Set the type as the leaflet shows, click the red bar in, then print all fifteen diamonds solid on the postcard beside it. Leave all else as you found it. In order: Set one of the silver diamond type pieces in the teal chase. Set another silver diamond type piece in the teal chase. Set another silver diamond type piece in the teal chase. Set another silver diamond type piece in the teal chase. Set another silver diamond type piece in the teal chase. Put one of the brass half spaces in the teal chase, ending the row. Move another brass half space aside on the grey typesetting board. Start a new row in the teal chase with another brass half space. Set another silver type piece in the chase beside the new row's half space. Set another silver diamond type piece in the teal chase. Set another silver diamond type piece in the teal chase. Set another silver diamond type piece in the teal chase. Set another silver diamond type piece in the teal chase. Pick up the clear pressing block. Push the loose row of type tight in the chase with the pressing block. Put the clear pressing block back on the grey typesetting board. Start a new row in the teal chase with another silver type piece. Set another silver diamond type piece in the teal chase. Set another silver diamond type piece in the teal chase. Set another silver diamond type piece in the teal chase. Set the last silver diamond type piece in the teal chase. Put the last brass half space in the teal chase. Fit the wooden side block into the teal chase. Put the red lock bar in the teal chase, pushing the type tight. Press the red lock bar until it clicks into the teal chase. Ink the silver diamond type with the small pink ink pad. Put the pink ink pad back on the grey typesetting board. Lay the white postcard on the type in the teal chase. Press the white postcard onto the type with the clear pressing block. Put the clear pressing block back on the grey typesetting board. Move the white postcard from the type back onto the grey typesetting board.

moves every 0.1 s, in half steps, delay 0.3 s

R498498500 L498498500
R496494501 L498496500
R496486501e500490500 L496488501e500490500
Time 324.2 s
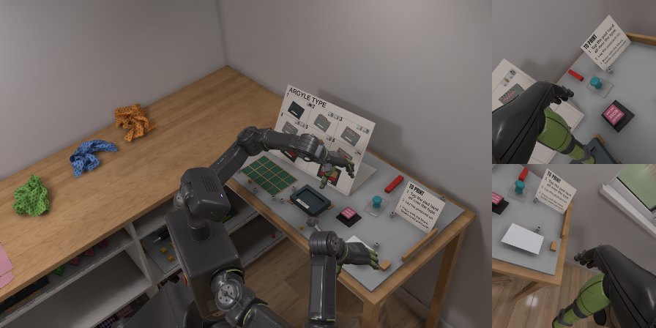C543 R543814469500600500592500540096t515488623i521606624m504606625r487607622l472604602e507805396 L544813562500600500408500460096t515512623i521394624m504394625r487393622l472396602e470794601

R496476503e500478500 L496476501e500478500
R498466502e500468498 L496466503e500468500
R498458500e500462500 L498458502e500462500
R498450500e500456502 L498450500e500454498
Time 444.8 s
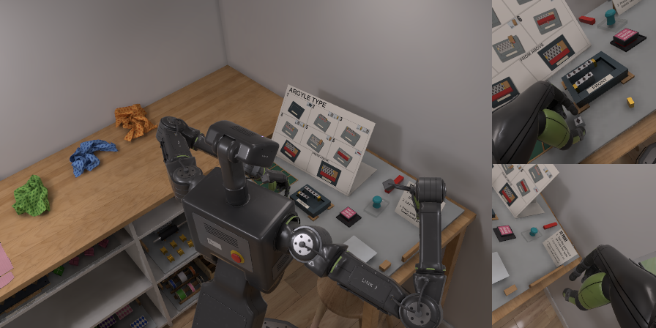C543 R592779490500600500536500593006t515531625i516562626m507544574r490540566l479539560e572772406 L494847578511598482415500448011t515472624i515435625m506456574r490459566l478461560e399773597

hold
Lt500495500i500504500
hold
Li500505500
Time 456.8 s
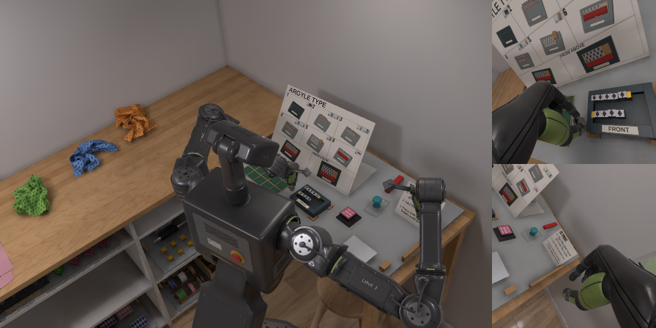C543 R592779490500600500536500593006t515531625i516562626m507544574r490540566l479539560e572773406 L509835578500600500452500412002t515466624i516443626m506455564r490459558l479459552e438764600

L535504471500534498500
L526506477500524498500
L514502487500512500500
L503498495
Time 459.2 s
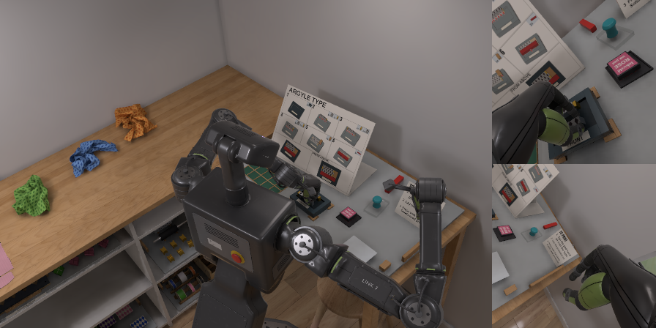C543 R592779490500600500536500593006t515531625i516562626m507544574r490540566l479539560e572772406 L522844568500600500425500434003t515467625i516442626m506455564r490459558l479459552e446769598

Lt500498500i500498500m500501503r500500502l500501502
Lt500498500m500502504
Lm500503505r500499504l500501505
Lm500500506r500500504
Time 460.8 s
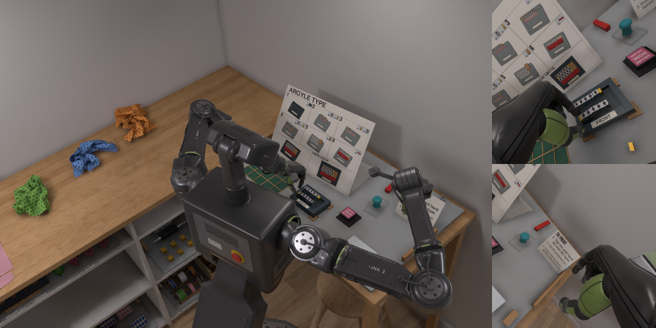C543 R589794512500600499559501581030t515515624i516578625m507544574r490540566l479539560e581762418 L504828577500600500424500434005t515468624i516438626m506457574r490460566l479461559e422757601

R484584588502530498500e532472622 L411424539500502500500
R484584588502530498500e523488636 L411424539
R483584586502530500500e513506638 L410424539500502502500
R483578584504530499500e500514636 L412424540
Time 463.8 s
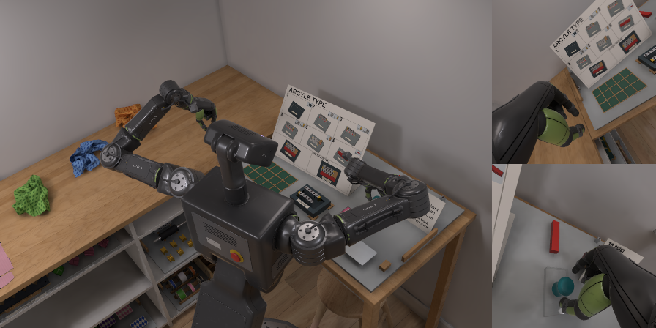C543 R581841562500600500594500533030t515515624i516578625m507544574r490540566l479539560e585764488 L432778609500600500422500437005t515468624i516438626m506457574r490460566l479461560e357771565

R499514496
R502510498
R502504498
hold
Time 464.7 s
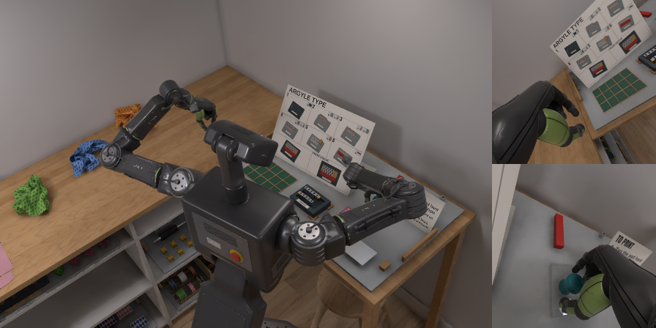C543 R580846562500600500595500531027t515518624i516576625m507544574r490540566l479539560e584767489 L432778609500600500422500437005t515468624i516438626m506457574r490460566l479461560e357771565

Rt499503500i499497500
Rt500503500i500497500
Rt500503500i500496500
Rt500503500
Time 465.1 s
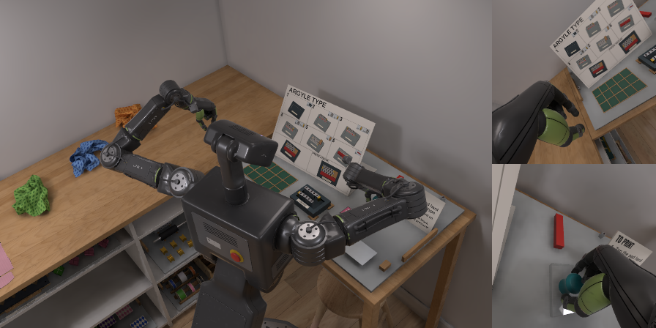C543 R580846562500600500595500531020t515523624i515571625m507544574r490540566l479539560e584767489 L432778609500600500422500437005t515468624i516438626m506457574r490460566l479461560e357771565

Rt500503500i500497500
Rt500503500i500497500
Rt500499500i500497500
Ri500497500
Ri500499500
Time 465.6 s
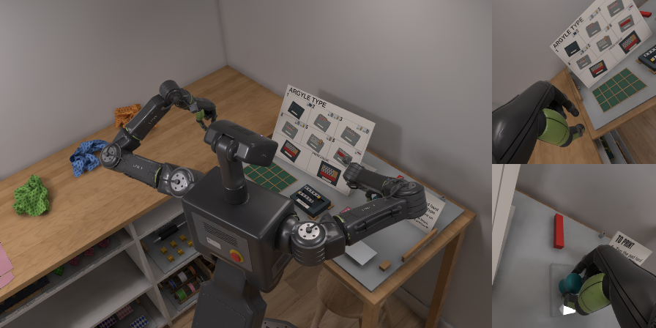C543 R580846562500600500595500531015t515526624i515567625m507544574r490540566l479539560e584767489 L432778609500600500422500437005t515468624i516438626m506457574r490460566l479461560e357771565

Rt500508499i501494499m500500499l500500499
Rt501516496i502487496m500500497r500500497l500500497
Rt502522494i503481493l501500497
Rm500500497r500500497
Ri503481493m500500497r500500497l501501497
Rt502520494m500500497
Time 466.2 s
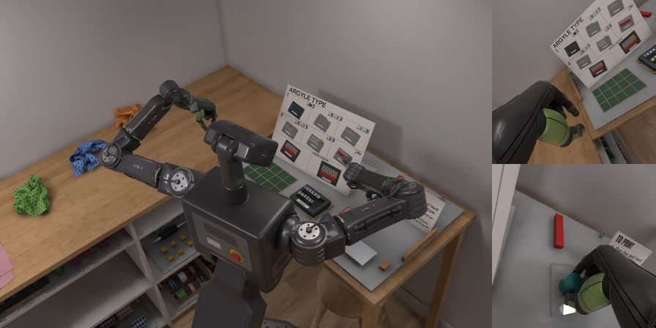C543 R580846562500600500595500531011t515528624i516564625m507544572r490540564l479539557e584767489 L432778609500600500422500437005t515468624i516438626m506457574r490460566l479461560e357771565

Rm500500497r500500497l500500498
R500496498m500500497r500500497l500500498
R495478497500496500500
R489456498500488500500m500500497r500501497l500501498
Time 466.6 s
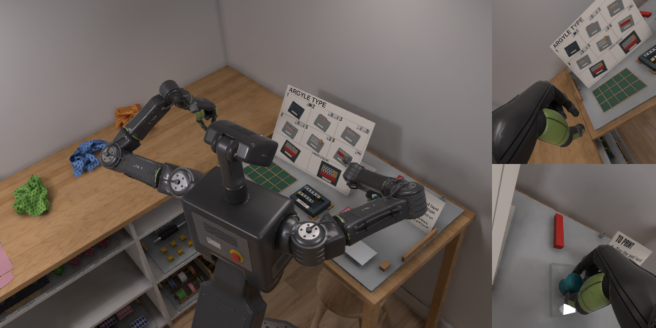C543 R580846562500600500595500531011t515528624i516564625m507544569r490540561l479540555e584767489 L432778609500600500422500437005t515468624i516438626m506457574r490460566l479461560e357771565

R465448500502472500500
R435452502502454498500m500500497l500501499
R407460505500444498500m500501498r499501499l500501499
R387466506500438500500
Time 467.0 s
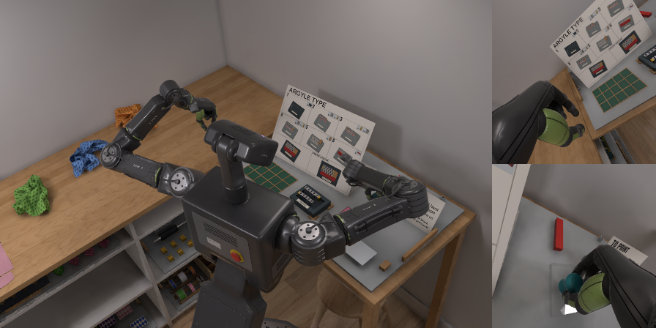C543 R579841562500600500593500537011t515528624i516564625m507544565r490541558l479540552e585764488 L432778610500600500422500437005t515468624i516438626m506457574r490460566l479461560e357771565

R377472508500436500500
R375480507500438500500r500502499
R375486507502440500500 L501498496
R373490505502438500500e475486543
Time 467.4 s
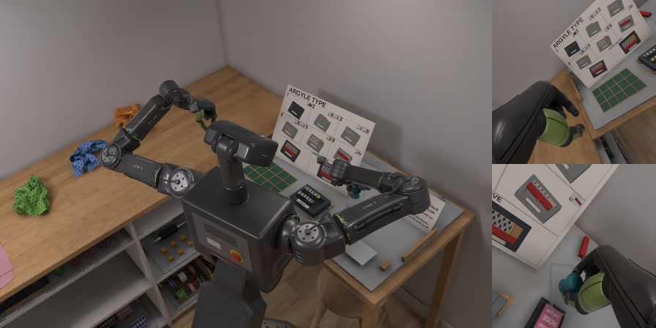C543 R554832563501600500565499576012t515528624i516564625m507545563r490542556l478541551e584758489 L432778609500600500422500437005t515468624i516438626m506457574r490460566l479461560e357771565

R375496505500438500500
R385502505500440502500
R403510503502446502500
R427516503502456502500
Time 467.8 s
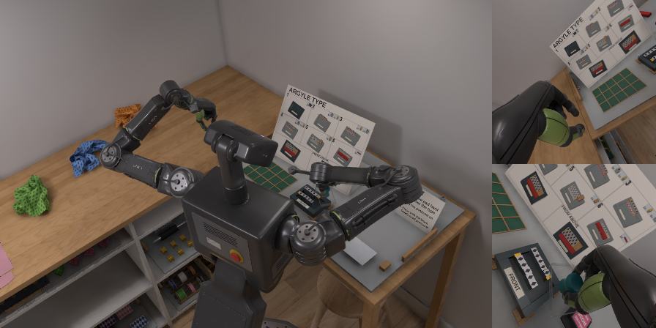C543 R530830565502600501530498596012t515528624i516564625m507545563r490543556l478541551e580756495 L432779609500600500422500437005t515468624i516438626m506457574r490460566l479461560e357771565

R453522500500466502500
R473522499500476502500
R489514498502486500500
hold
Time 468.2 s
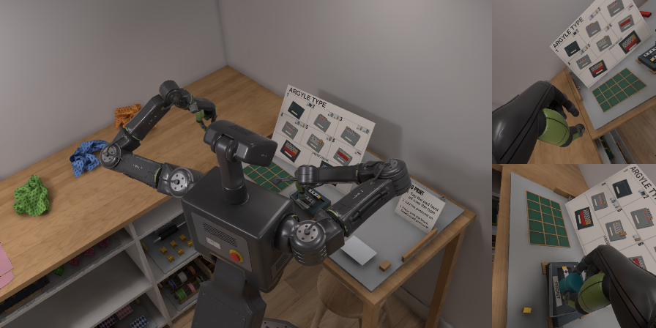C543 R510834566501600502490498599012t515528624i516564625m507545563r490543556l478541551e575758504 L432779609500600500422500437005t515468624i516438626m506457574r490460566l479461560e357771565

hold
hold
R497502496
R495508497
R497510496
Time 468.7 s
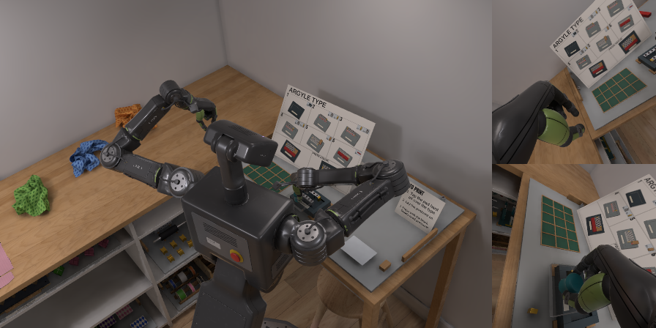C543 R509836566501600503484497599012t515528624i516564625m507545563r490543556l478541551e574759505 L432778609500600500422500437005t515468624i516438626m506457574r490460566l479461560e357771565

R502506498
R504502499
R506500501
R507498503
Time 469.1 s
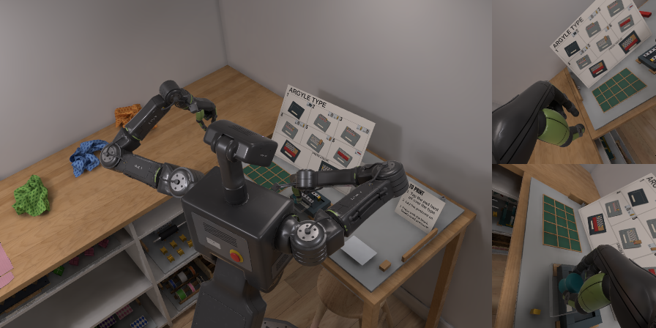C543 R508838566501600503484497599012t515528624i516564625m507545563r490543556l478541551e574761506 L432779609500600500422500437005t515468624i516438626m506457574r490460566l479461560e357771565

R509498504
R511498504
R511498504
R511496506
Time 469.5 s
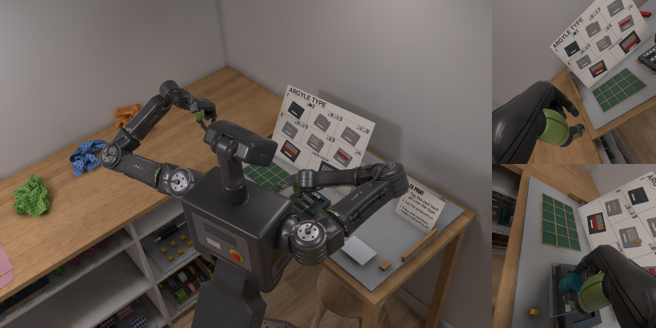C543 R510839567500600503484497599012t515528624i516564625m507545563r490543556l478541551e574761505 L432778609500600500422500437005t515468624i516438626m506457574r490460566l479461560e357771565

R511496506
R511498506
R509498504
R509498504
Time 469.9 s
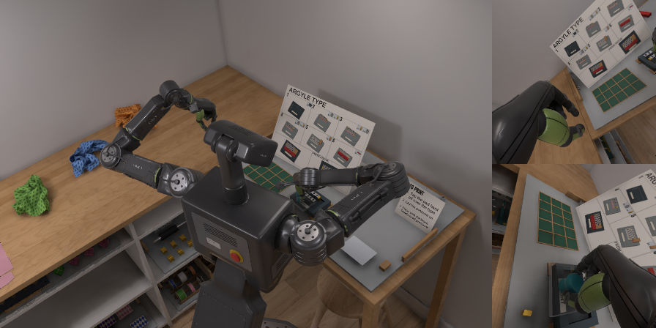C543 R512839569500600503484497599012t515528624i516564625m507545563r490543556l478541551e575761505 L432779609500600500422500437005t515468624i516438626m506457574r490460566l479461560e357771565

R509498502
R507496503
R504496501
R504498501
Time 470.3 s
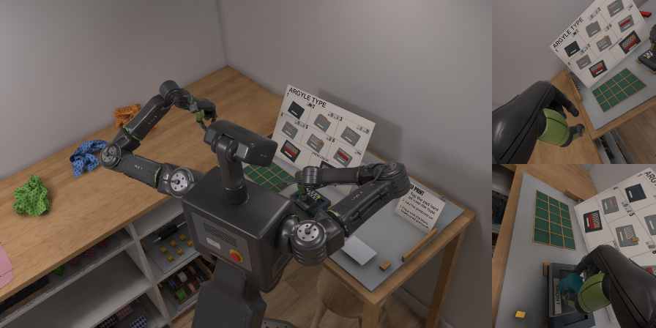C543 R514839570500600503484497599012t515528624i516564625m507545563r490543556l478541551e575760504 L432779609500600500422500437005t515468624i516438626m506457574r490460566l479461560e357771565

R504498499
hold
hold
R497498496
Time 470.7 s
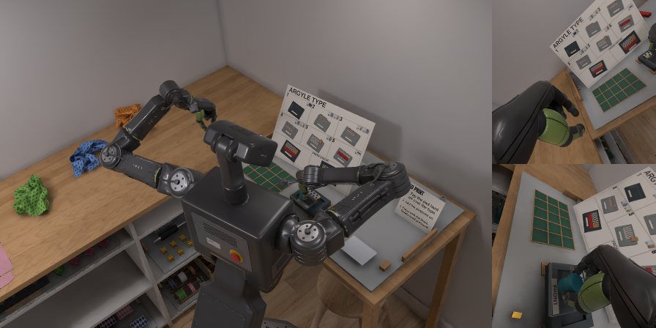C543 R514839571500600503484497599012t516528624i516564625m507545563r490543556l478541551e575760504 L432778609500600500422500437005t515468624i516438626m506457574r490460566l479461560e357771565

R495496493
R490490490
R492484489500502500500
R499472492500506500500
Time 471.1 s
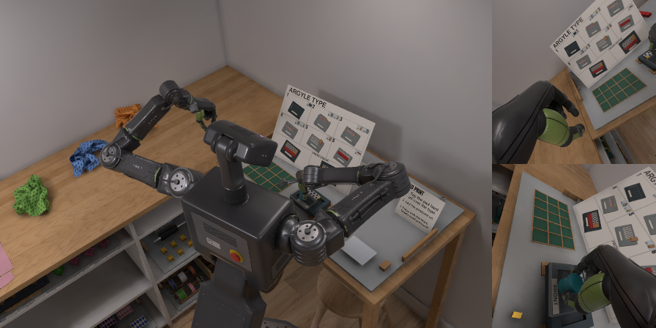C543 R514839571500600503484497599012t516528624i516564625m507545563r490543556l478541551e575760504 L432779609500600500422500437005t515468624i516438626m506457574r490460566l479461560e357771565

R511462494500514500500
R537464491500530502500
R563472489500544502500e517484472
R589484486500554500500e517488470
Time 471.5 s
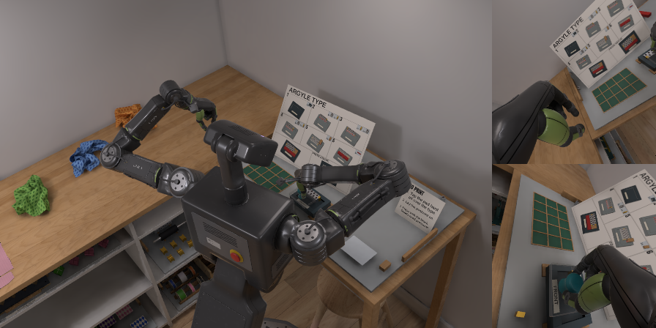C543 R514833569501600503489497599012t516528624i516564625m507545563r490543556l478541551e575757503 L432779609500600500422500437005t515468624i516438626m506457574r490460566l479461560e357771565

R605492485500558500500
R615500483500560500500
R619506482500562500500
R619512482500562500500
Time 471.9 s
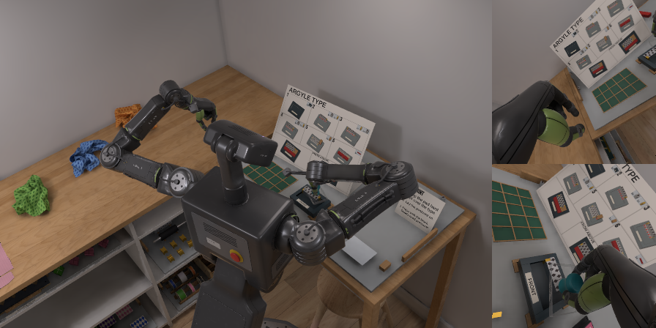C543 R531830567501600503526497596012t516528624i516564625m507545563r490543556l478541551e580755496 L432778609500600500422500437005t515468624i516438626m506457574r490460566l479461560e357771565

R619516482500562498500t502521493i503482494l500501500
R615522483500560498500
R605526485500558500500
R587530486500552500500
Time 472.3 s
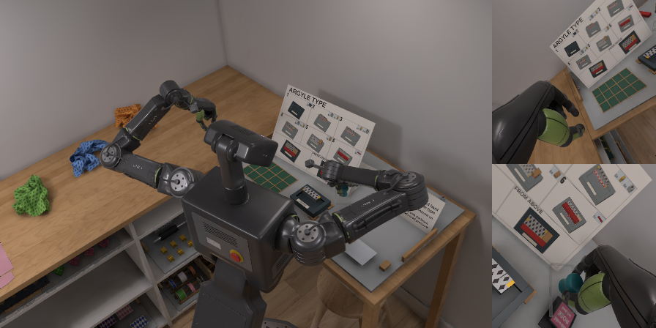C543 R557833564502600502567497574012t516528624i516564625m507545563r490543556l478542551e584758488 L432778609500600500422500437005t515468624i516438626m506457574r490460566l479461560e357771565

R569530489500546498500
R545530492500536498500e493516518
R526530495500528500500e493514518
R511524496500516500500
